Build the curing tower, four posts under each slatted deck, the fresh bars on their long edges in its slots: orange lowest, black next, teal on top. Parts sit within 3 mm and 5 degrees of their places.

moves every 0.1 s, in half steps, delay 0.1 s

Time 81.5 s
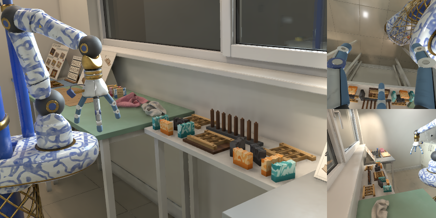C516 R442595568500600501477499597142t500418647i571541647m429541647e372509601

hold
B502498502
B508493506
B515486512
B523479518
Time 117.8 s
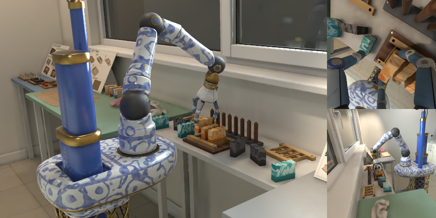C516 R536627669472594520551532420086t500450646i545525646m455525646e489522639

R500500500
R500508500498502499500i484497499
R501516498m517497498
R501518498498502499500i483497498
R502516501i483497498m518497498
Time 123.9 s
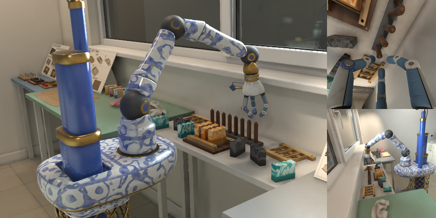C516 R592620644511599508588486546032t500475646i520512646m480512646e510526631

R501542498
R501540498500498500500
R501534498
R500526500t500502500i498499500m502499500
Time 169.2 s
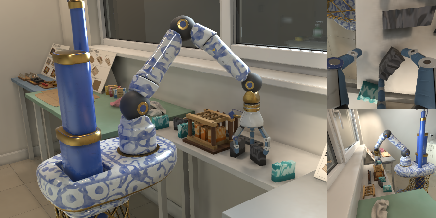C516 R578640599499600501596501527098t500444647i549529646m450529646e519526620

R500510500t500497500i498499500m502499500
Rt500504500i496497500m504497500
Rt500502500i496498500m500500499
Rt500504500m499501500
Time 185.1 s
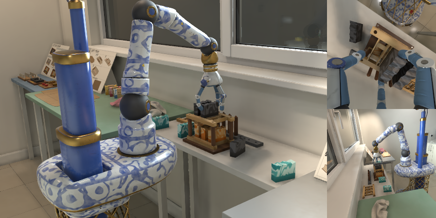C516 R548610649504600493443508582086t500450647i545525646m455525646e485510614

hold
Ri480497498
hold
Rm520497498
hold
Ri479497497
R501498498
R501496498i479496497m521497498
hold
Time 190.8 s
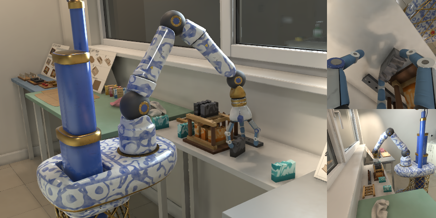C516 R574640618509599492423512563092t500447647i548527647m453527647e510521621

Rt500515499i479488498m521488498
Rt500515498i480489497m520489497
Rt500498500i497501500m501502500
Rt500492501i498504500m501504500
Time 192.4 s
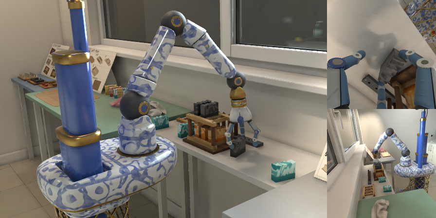C516 R574641618509599492423512563087t500450647i545526647m454527647e511521621

R500470500m509498499
R499440502500504500500i491498499m509497499
R496414505499508502500e455474489
R491400512496512505500i490497499m509497499
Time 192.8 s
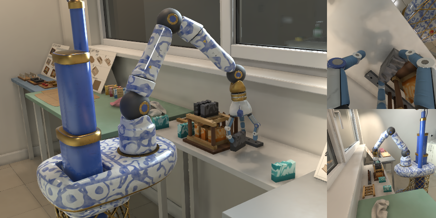C516 R574634618509599492424512564087t500450647i546526646m455526646e507519620

R488394519495514507500m510498499
R480394529495516509500
R472398540495516509500i490498500
R462410554495516507500i489498500m511498500
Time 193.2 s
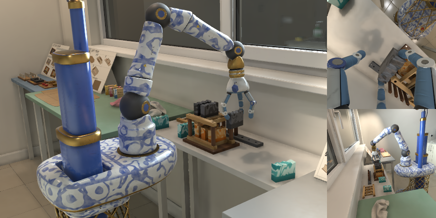C516 R571612621504599489430511571086t500450647i545525646m455525646e497513616

R451424567495516507500
R445452571495516507500i488498499
R447490572495514507500m512498499
R459520555495510507500i488498499
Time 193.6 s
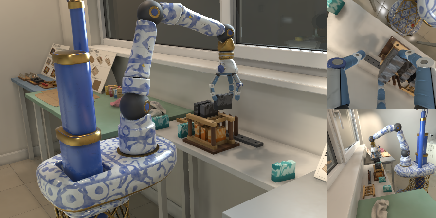C516 R560597636499599484439512579086t500450647i545525647m455525647e490511614

R480538529m513498499
R495536509i487498499
R497522501
R498508499m514498499
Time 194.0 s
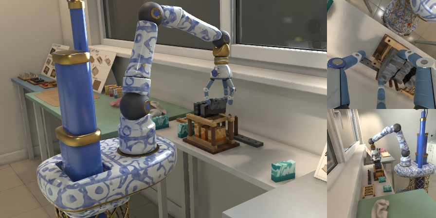C516 R556603641496598482441512580086t500450647i545525647m455525647e490512619

R500502500i486498499
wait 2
Ri486498498m515498498
Ri485498498
Rm516498498
hold
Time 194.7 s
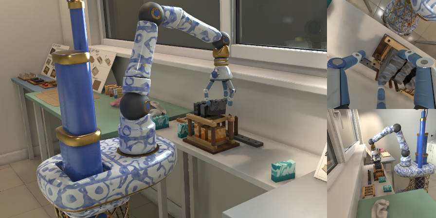C516 R556604641496598482441512580086t500450647i545525647m455525647e490513619

hold
R497508501501500498500i484498498m516498498e495500507
R496516500501502498500m517498498
R496518500501502498500
R500516500i483498498
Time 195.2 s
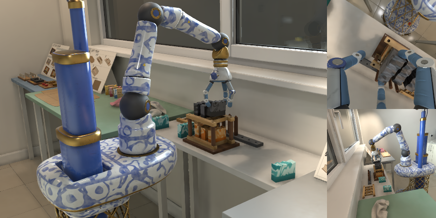C516 R555606641496598483442512580086t500450647i545525646m455525647e490513620

R502510501503500499500
R502506501503500497500m518498498
R498504499505500491500
R494504498509500488500i482498498
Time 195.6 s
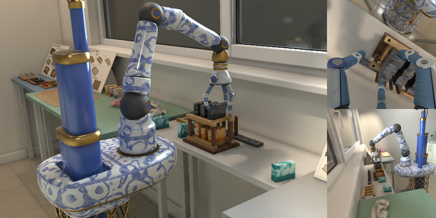C516 R555609641498599484442512581086t500450647i545525646m455525647e490513620

R491502495509500488500
R493502495506500490500m519497498
hold
R498500499503500499500i481498498
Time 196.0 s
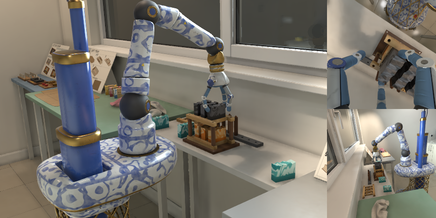C516 R554610641506599489443512581086t500450647i545525646m455525647e486510615

hold
hold
Rm520497498
Ri480498498
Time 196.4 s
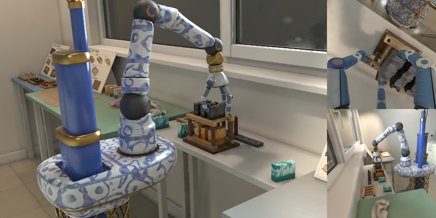C516 R554610641507599490443512582086t500450647i545525647m455525647e486510614

hold
Rm521497497
hold
R501498498i479497497
R501498496500498500500
R503502497
R501504498t500496500i481499498m519498498
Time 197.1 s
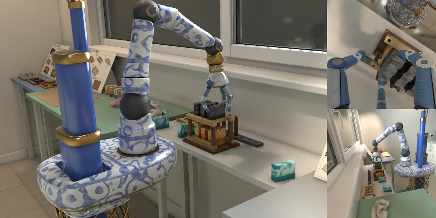C516 R554610640507599490443512581086t500450647i545526647m455525647e486510614

R500502500t500491500i487502499m513502499
Rt500486500i493506501m507505501
Rt500487500i497508501m504507501
Ri499507501m502507501
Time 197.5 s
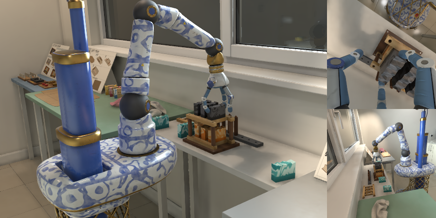C516 R554610640507599490443512581093t500442647i545527647m455528647e486510614

Ri501506501m500506501
Ri502505500m498505500
Ri503505500m497505500
Ri505502499m495501499
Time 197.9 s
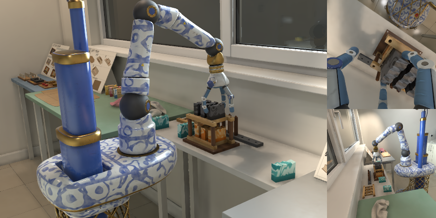C516 R554610640507599490443512581106t500434647i547535648m453535648e486510614

R500500500i508497499m492498499
Ri508496499m492496499
hold
R500500500
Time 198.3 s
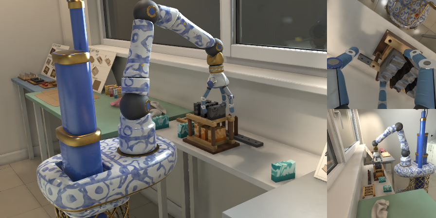C516 R554610640507599490443512581113t500434647i554534647m446534647e486510614

Rm498500500
R500496500
R500474500
R496450500
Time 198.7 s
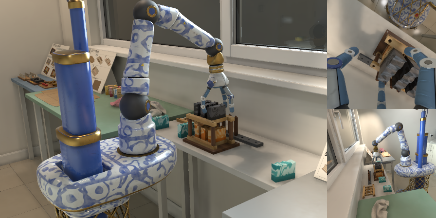C516 R554610640507599490443512581116t500434647i556533647m443533647e486510614

R478428502
R457414507500502500500t500503500i498498500m502499500
R438408506503510499500t500509500i493495500m506496500
R426410504504522500500t500512500i490494500m510494500
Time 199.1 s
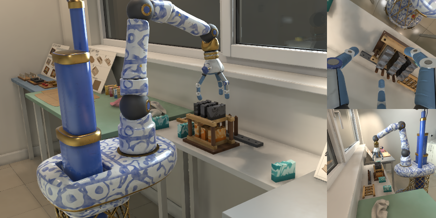C516 R548594641508599491444512582114t500435647i556533647m443533647e481507604

R420414501510538497500i490494500m510494500
R417418504514550497500t500506500i490494500m510494500
R415418508516554498500t500503500i490494500m510494500
R419422516515556499500t500504500i490494500m510494500
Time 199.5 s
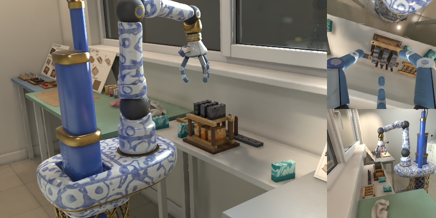C516 R531575642509600497470506595089t500447647i544526647m455526647e475506583

R427438538515556499500t500506500i490494500m510494500
R442464561517556500500t500508500i490494500m510494500
R479516571516552502500t500511500i490494500m511494500
R516562570516546504500t500512500i489494500m511494500
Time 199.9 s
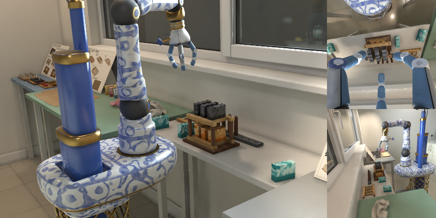C516 R518564649511599503506496600069t500452647i534520647m465520647e471507576

R542584568510530502500t500512500i491495500m510494500
R555582562t500513500i495497500m505497500
R564580561t500504499i498499499m502499499
R569576561t500505498i492495497m508496497
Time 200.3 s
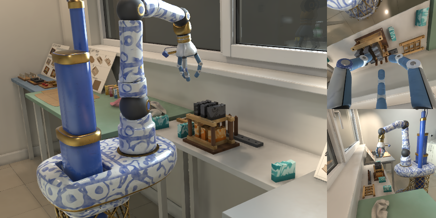C516 R525579663511599507528490596043t500467647i524514647m476514647e474506591

R573572560503502499500t500503500i499499500m502499500
R576572559
R576574559t500503501
R571576560t500503499i497499499m503498499e543540594
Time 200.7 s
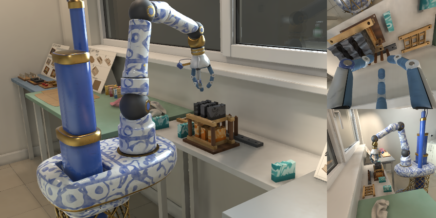C516 R540594676510599507529490595035t500472646i521512646m479512646e482509613

R568580558t500502500i500501500m499500500
R559580553
R541570537i502501501
R525558525
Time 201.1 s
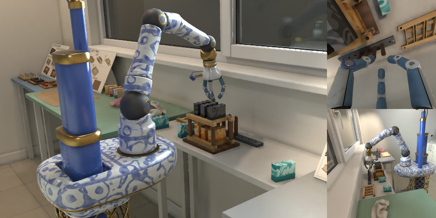C516 R555613690510599507529490595034t500474647i521513646m479512646e492519632

R512536513501498498500
R504518506
R502506501
hold
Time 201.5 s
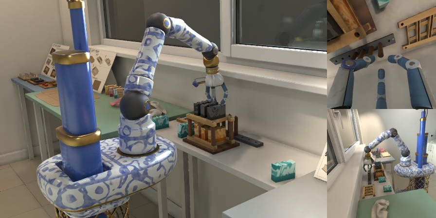C516 R557619692511599508528490595035t500474647i522513647m478512647e496523637

hold
hold
R502518501
R502536501502500501500
R503544499
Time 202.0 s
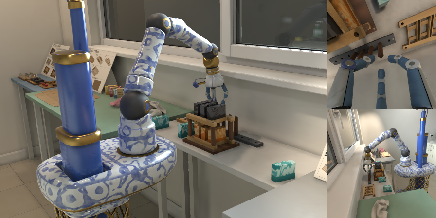C516 R557621692511599508528489595035t500474647i522513647m478512647e497524637

R501540498
R500534500
R498528499t500503500i497498500m502499500
R500518500t500505500i495497500m504498500
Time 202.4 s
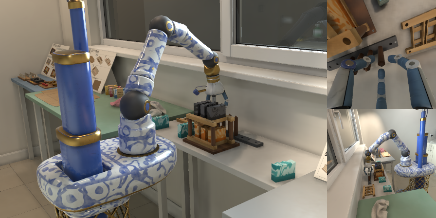C516 R557629692511599508528489595035t500474647i522513647m478512647e499526640

R500510500t500505500
Rt500505500i495497500m504498500
Rt500505500i495497500m504498500
Rt500505500i495497500m504498500
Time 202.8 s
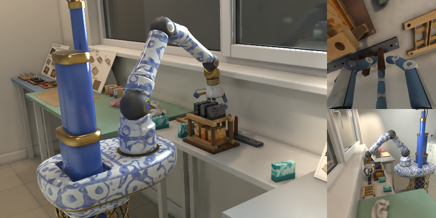C516 R557632692511599508528489595026t500479647i518510647m481511647e499527641

R500500500t500505500i495497500m504498500
Rt500505500i495497500m504497500
Rt500501500i499499500m505497500
Rt500509495i487493492m512493493
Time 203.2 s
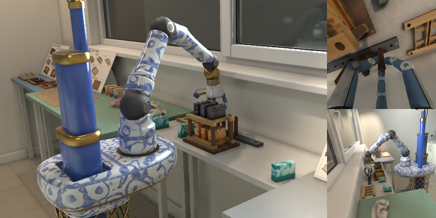C516 R557632692511599509528489595016t500485647i513508648m485509647e499527641

Rt500519489i476486483m523487484
Rt500523486i472484478m527485479
Rt500518490i477487484m522488485
R500496500
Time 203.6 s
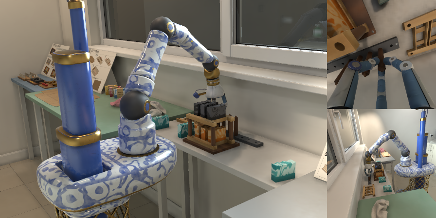C516 R557632692511599509528489595012t500486646i512506646m487507646e499527641

R496476500i477487484m522487485
R489452500t500518490i476487483m522487484
R474428501
R457414501t500519489i475486482m523486483
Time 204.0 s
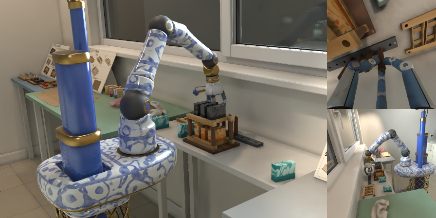C516 R557629692511599509528489595012t500486646i512506646m487508646e498525639

R445404494t500522487i472485479m526484480
R439402481t500524485i470484475m528483477
R435410464i469483475m529483477
R431420450497502501500
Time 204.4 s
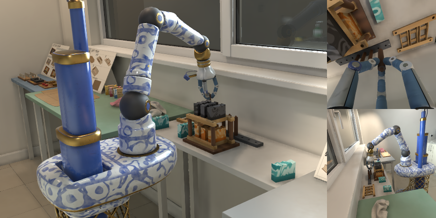C516 R547610691511599509528488595011t500487646i511506646m487507646e488516628

R430436432
R430454420497500503500
R434476410
R443496414
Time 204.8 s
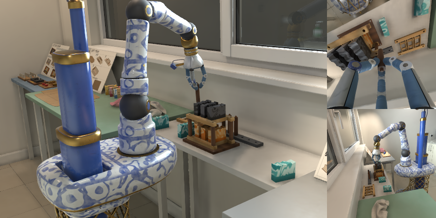C516 R531594677511599508529489595011t500487646i511506646m487507646e479508608

R463520441
R484536470
R495532490
R498516495
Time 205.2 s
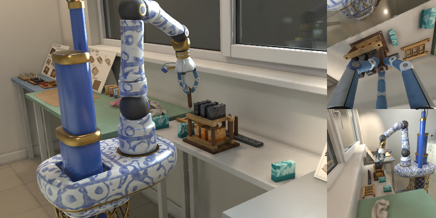C516 R523597664511599508528489595011t500487646i511506646m487507646e475506595

hold
hold
hold
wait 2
R501508498500500504500
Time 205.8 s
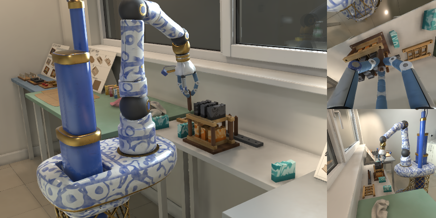C516 R523599663511599507529490595011t500487646i511506646m487507646e476506595

R501514498499500508500
R501514498
R500510500
R499508497
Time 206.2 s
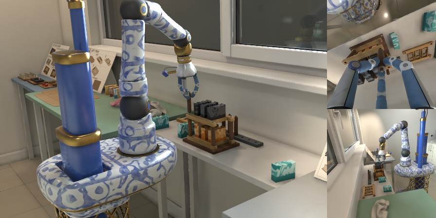C516 R523601663507600507529492595011t500487646i511506646m487507646e476506597

R500508500
R500506500
R500504500
hold
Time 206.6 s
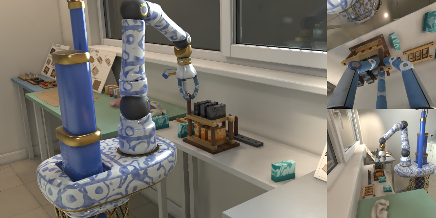C516 R523603663507600507529492595011t500487646i511506646m487507646e477506598

hold
Ri469484476m528482477
hold
hold
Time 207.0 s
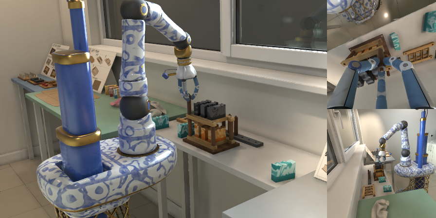C516 R523603663507600507529492595011t500487646i511506646m487507646e477506598

hold
R503500499
R503504499
R500506500t500518489i476487483m523486483
R500506500t500506497i491495496m508495496
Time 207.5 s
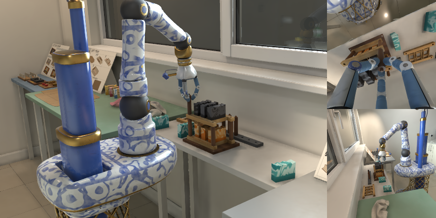C516 R523603663507600507529492595011t500487646i511506646m487507646e477506598

Rt500499500i501500500m499500500
Rt500499500i501501500m499500500
Rt500498500i501501500m499501500
Rt500498500i501501500m499501500
Rt500494500i506503500m496503500
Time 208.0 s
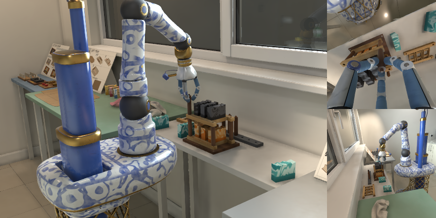C516 R523604663507600507529492595016t500484646i513507647m485508646e477506598

Rt500488500i512507499m490506499
Rt500488500i512507500m490506500
hold
hold
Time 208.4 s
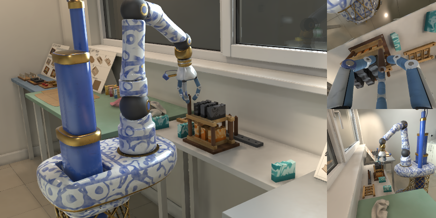C516 R523604663507600507529492595031t500476646i520511646m480512646e477506599

Ri501501500
R500494500
R500476500
R500452500
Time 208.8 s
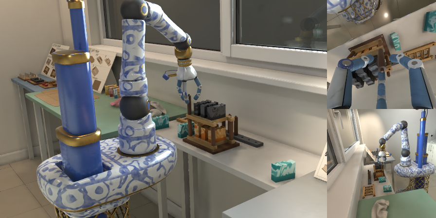C516 R523604663507600507529492595043t500471646i526515646m475515646e477506598

R503424499
R508408501t500501500i498499500m502499500
R529416509t500504500i496498500m503498500
R554438521501500498500
